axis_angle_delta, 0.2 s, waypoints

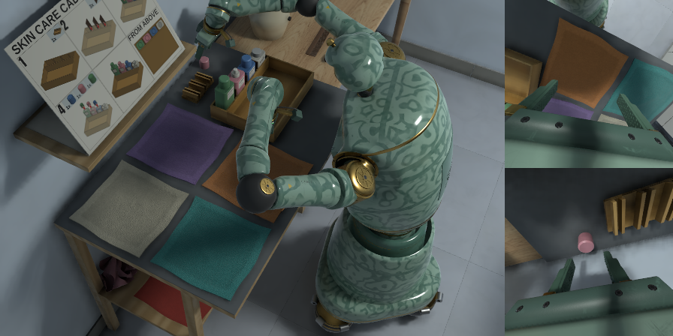R 755 -266 77, 33 -6 -94, 19 98 1, 54. L 406 162 187, 0 0 -100, 0 100 0, 110. Base. Camera 114 1193 1481, 18 -58 -79, -95 -31 1

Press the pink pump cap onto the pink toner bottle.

right position: 0.2 -0.1 -1.9; rotation: -0.11 -0.95 -0.28 0.2
left position: 0.0 0.0 0.0
base: 0.0 0.0 0.0
